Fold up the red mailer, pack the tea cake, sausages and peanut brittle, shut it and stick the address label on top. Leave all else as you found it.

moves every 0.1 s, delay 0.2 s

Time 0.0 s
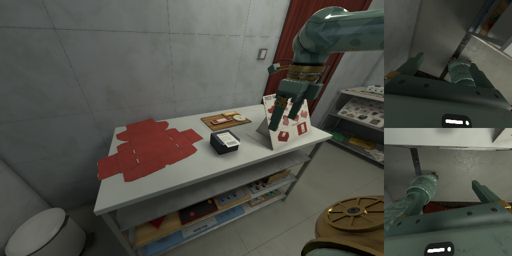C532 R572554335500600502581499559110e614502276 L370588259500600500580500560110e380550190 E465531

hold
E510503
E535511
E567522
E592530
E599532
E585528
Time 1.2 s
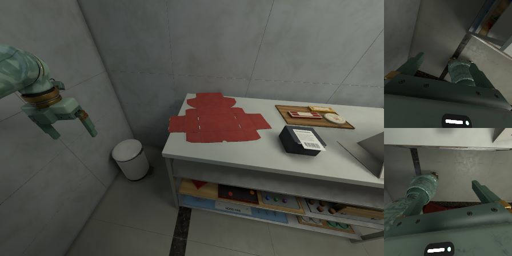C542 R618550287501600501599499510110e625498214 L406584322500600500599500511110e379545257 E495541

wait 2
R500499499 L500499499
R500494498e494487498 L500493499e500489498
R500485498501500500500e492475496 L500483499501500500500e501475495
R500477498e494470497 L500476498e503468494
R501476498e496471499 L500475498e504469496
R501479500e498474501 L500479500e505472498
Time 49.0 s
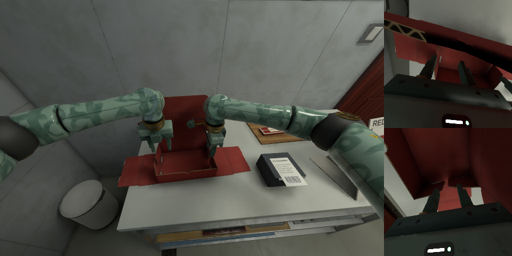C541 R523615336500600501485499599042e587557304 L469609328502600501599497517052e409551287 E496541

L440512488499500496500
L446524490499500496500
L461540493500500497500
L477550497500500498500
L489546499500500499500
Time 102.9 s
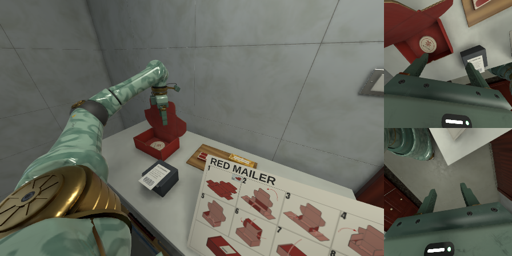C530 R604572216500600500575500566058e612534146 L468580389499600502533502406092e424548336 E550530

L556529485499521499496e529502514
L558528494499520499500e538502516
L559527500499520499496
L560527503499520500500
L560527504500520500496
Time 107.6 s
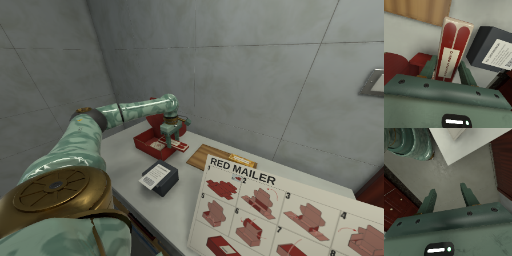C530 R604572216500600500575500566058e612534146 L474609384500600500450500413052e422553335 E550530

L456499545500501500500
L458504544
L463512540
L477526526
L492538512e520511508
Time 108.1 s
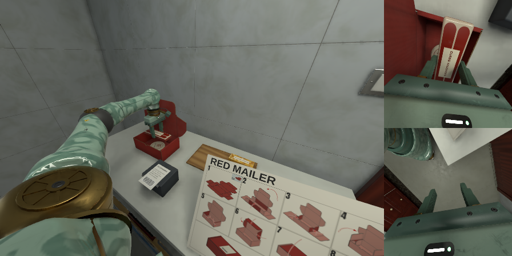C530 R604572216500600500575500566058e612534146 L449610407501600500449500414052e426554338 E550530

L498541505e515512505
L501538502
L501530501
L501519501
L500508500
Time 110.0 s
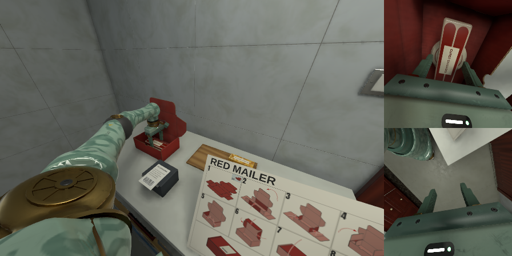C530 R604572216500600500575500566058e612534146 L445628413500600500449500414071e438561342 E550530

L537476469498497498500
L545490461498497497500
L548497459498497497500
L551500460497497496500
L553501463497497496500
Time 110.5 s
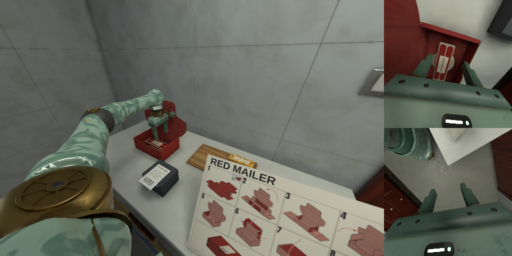C530 R604572216500600500575500566058e612534146 L460610402504600499452501412071e426554337 E550530

L557501472497497496500e515500508
L562501482497496496500
L564499496498496496500
L564500505498497496500
L563500511498497496500
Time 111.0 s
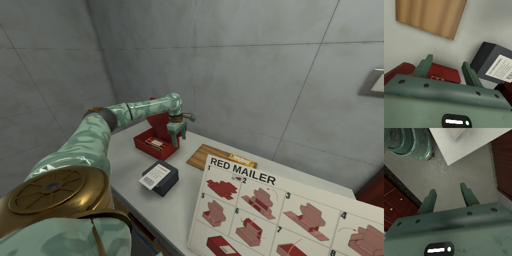C530 R604572216500600500575500566058e612534146 L489610386510599496458500409071e431554340 E550530

L561501513498497496500
L558506513499497496500
L551512511499497497500
L532519507500497498500
L513521503
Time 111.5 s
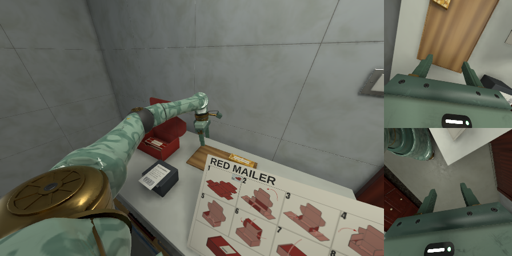C530 R604572216500600500575500566058e612534146 L523611392517598493463499407071e461557346 E550530

L502514502
L499505501500500499500
hold
hold
B500500499
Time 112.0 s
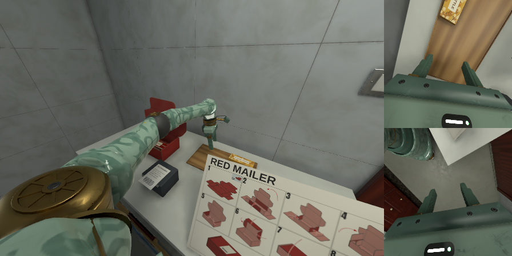C530 R604572216500600500575500566058e612534146 L532619394519598493466500406071e472561346 E550530

B499502490
B498504473
B497507456
B496509445
B496509442
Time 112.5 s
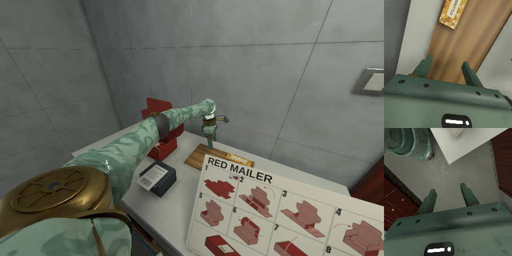C530 R604572216500600500575500566058e612534146 L531619394519598493466500406071e472561345 E550530

B497508446
B498507458
B498504475
hold
hold
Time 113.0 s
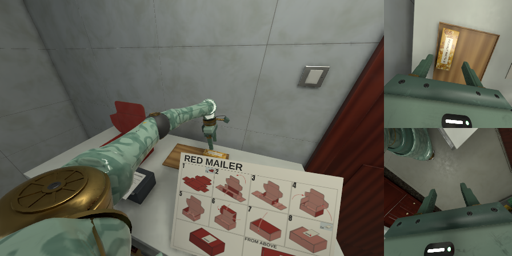C530 R604572216500600500575500566058e612534146 L532619394519598493466500406071e471561346 E550530

hold
hold
hold
hold
L499509500
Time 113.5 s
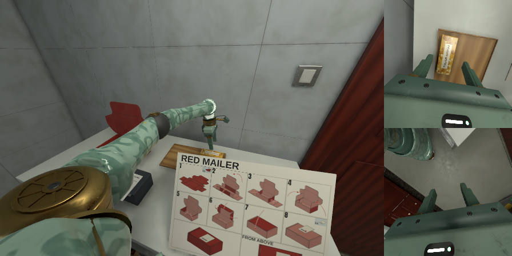C530 R604572216500600500575500566058e612534146 L531619394519598493466500406071e471561346 E550530

L499520501500499500500
L499529501500498500500
L498533501500498500500
L498529501
L499520500
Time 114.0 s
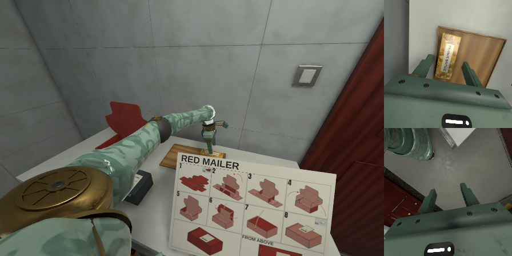C530 R604572216500600500575500566058e612534146 L531628395519598493467500405071e473564345 E550530

L500510500
L500504500
hold
hold
L500499500500499500475
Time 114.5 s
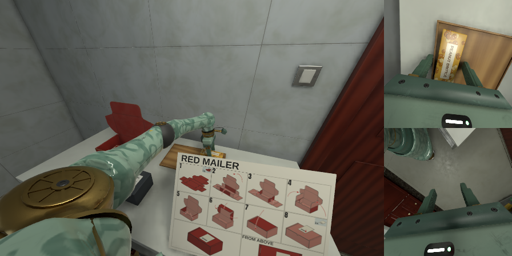C530 R604572216500600500575500566058e612534146 L531636395519598493468500405071e475569344 E550530

L500500500
hold
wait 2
L499500499500500500496
hold
hold
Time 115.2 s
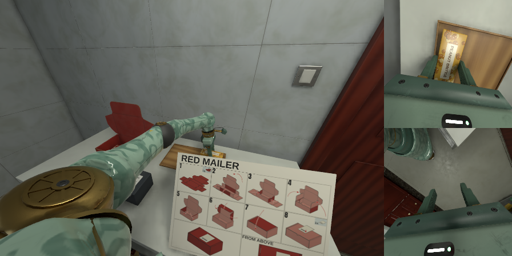C530 R604572216500600500575500566058e612534146 L531636395520598493469500405050e476569344 E550530

L500500500
hold
hold
R494500500 L500488500
R489500500 L500474499
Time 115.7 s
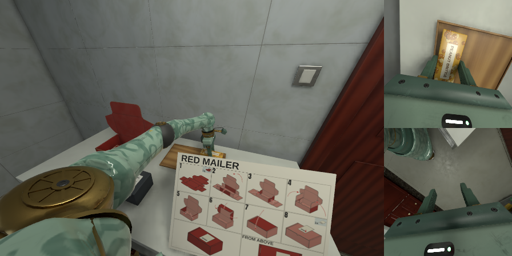C530 R604572216500600500575500566058e612534146 L531636395520598493469500405050e475569344 E550530

R486499500 L499457497500499499500
R486499500 L498446493500498500500
R487499501 L499442485500496500500e476472505
R489500501 L499445475500494500500
R489500500 L498452464500493500500
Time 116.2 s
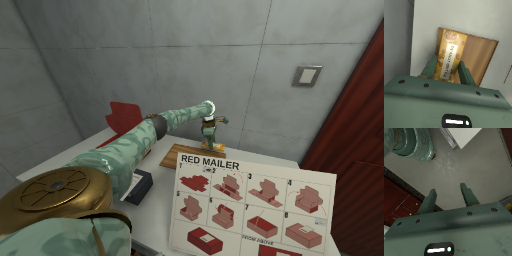C530 R598572216500600500575500566058e612533147 L531617393520598494471500404050e469562346 E550530

R489499500 L498457457499492500500
R493499500 L498461453499492500500
L498463451499492500500
L498464450499491500500
L498464450499491500500
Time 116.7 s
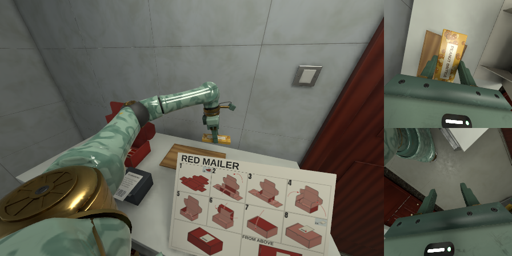C530 R593572216500600500575500566058e613531148 L530593371521598498485501401050e454551346 E550530

L498464450499491500500
L499463449499490500500
L499463449499490500500
L499464450499491500500
L498465452499491500500
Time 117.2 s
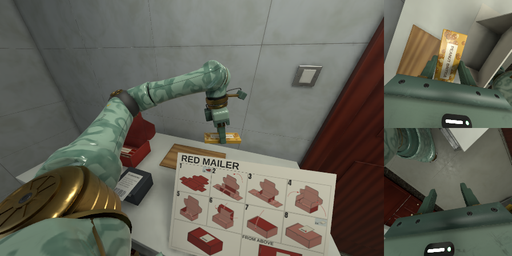C530 R593572216500600500575500566058e613531148 L530574344522598502503501400050e449541345 E550530

L498468455499491501500
L499475465499493500500
L499483476499496500500
L499491488
L500497496
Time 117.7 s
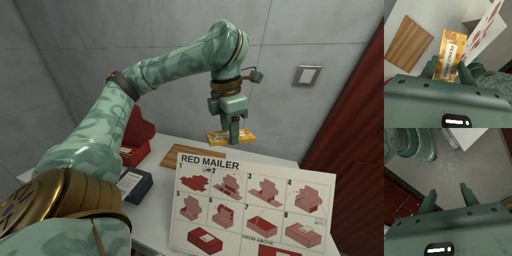C530 R593572216500600500575500566058e612531148 L529558323521598504518500402050e453528343 E550530

hold
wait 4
L500498499
hold
hold
hold
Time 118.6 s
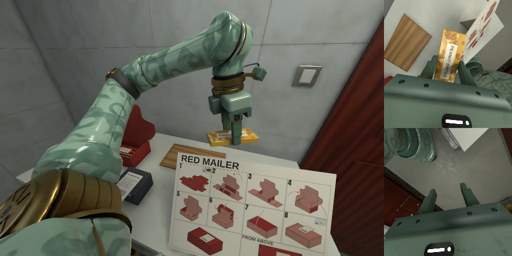C530 R593572216500600500575500566058e613531148 L530557321521598504519500402050e454526342 E550530

L499500500 E493501
E470505
E437510
E404515
E381519
E373520
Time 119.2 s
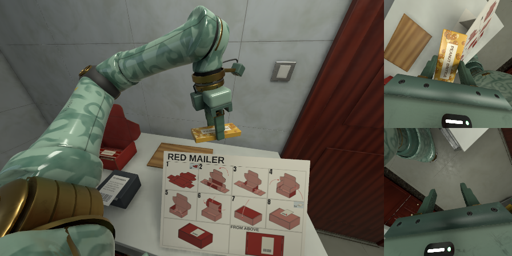C532 R594571230500600500563500577058e623531166 L514556323520598507534500406050e436525332 E541531

E380519
E402516
E437510
hold
hold
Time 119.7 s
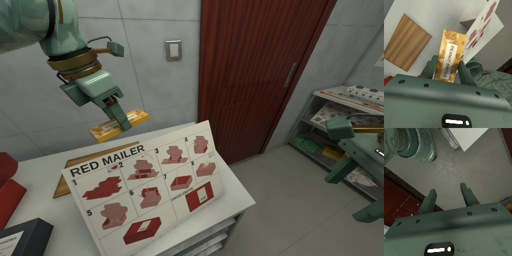C537 R574569281500600500507500600058e635528246 L455554311512598517582500443050e386523273 E505537

R500500499
hold
hold
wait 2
B499503502
B497509506
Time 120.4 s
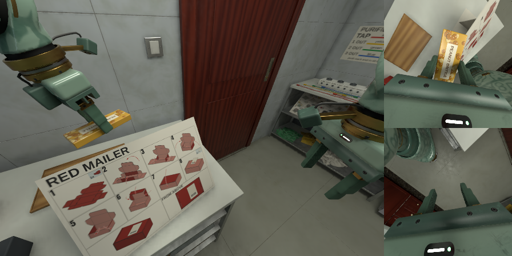C538 R570568286500600500500500600058e633528255 L449553307511598518586500449050e383522264 E501538

B494517510
B491525514
B489531519
B487536523
B486541525
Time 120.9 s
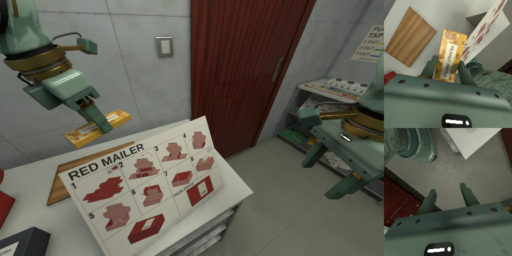C538 R570568286500600500500500600058e635528254 L449553307511598518586500449050e385522266 E501538

B484545527
B483547528
B482548529
B483547529
B484546528
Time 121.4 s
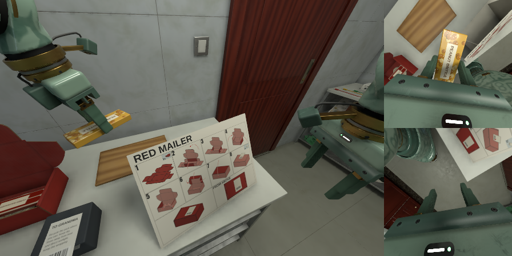C538 R570568286500600500500500600058e637528254 L449553307511598518586500449050e387522266 E501538

B485543526
B486539524
B487534521
B490528517
B492522513
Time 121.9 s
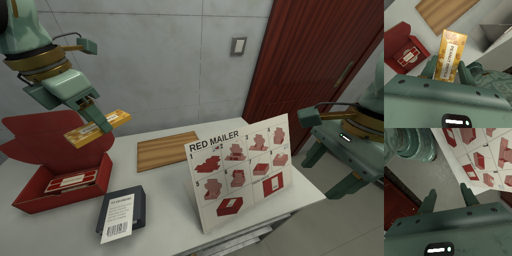C538 R570568286500600500500500600058e636528255 L449553307511598518586500449050e386522266 E501538

B495514509
B498507504
B500505503
B500511506
B499520512
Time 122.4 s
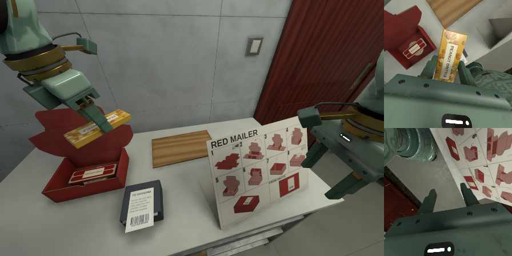C538 R570568286500600500500500600058e634528255 L449553307511598518586500449050e384522264 E501538

B498529518
B497537522
B496544526
B496548529
B496551531
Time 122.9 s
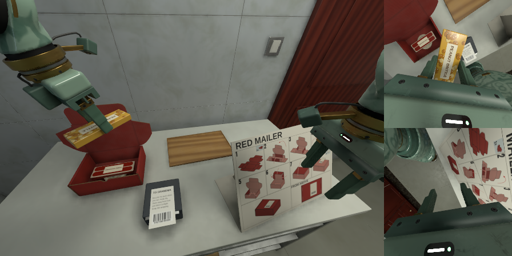C538 R570569286500600500500500600058e636528254 L449553307511598518586500449050e386522265 E501538

B495554532
B495554532
B495552531
B496549530
B497545527
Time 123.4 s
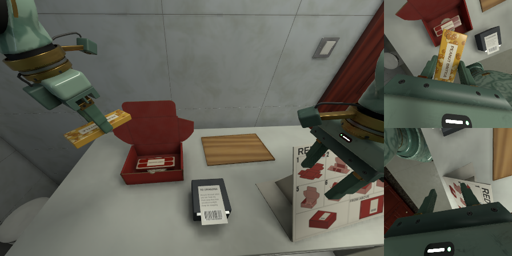C538 R570568286500600500500500600058e637528253 L449553307511598518586500449050e387522266 E501538

B497538523
B498531518
B498522513
B499513508
hold
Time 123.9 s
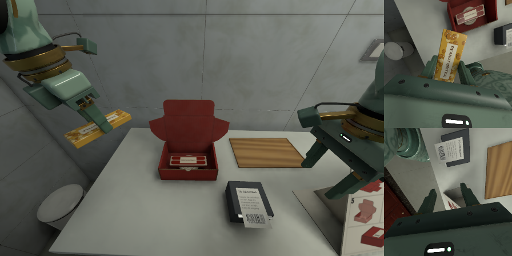C538 R570568286500600500500500600058e636528255 L449553307511598518586500449050e385522265 E501538

hold
L511508505500505500500 B500500500
L519518511500510500500
L529529518500516500500
L539536523500521500500
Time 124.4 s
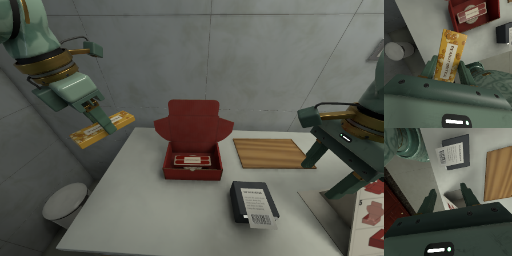C538 R570568286500600500500500600058e633528255 L452556309512598517583500445050e384523266 E501538

L544539526500523500500
L544541526501524500500
L544542526501524500500
L544542525501523500500
L544541525501523499500
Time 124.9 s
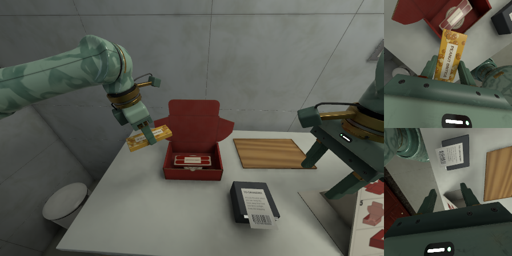C538 R570568286500600500500500600058e633528255 L473576322517598511555500417050e398534284 E501538

L543540525501524499500
L543541525501524500500
L541542524501522500500
L531545518501516500500
L519546512501510500500
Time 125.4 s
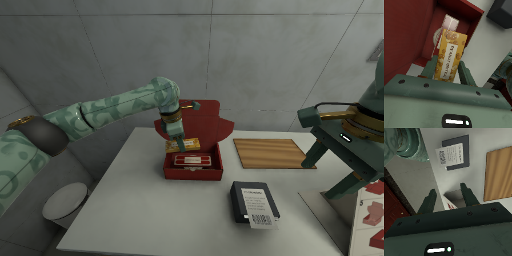C538 R570568286500600500500500600058e633528255 L496599336520598502514499401050e421552297 E501538

L508544507
L502540503
L500530501
L499519500
L499508500
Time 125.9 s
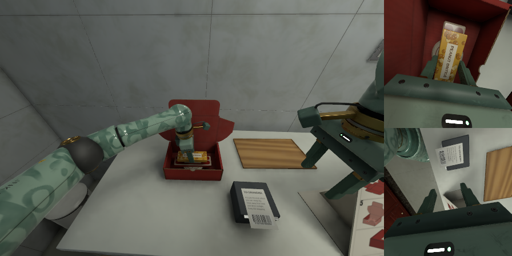C538 R570568286500600500500500600058e633528255 L503622341520598500501500400050e435567298 E501538

L499502499500501500516
hold
L500500500500500500500
L500499500
hold
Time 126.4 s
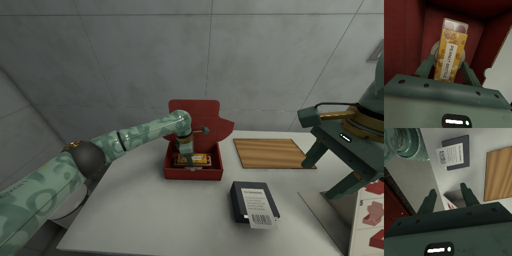C538 R570568286500600500500500600058e633528255 L503626341520598500500500400066e435570297 E501538

hold
R500497499 L500496500
R500489498e499493500 L500489499e502494496
R500481498e499486499 L500480499e504488492
R500477498501500500500e498482498 L500476499e506483492
R500479499e498482499 L500479498e505484493
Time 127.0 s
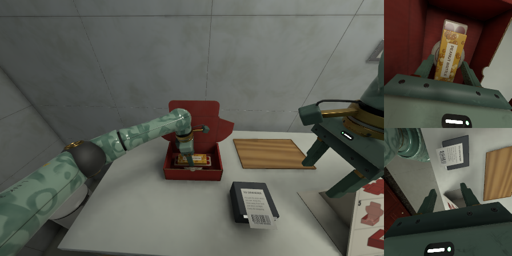C538 R570567286500600500500500600058e633529255 L503624342520598500501500400066e435572297 E501538

R500484501e498484499 L500485499e506487492
R500492502 Le506494493
R499499500499500500500
R500501500
L500499501
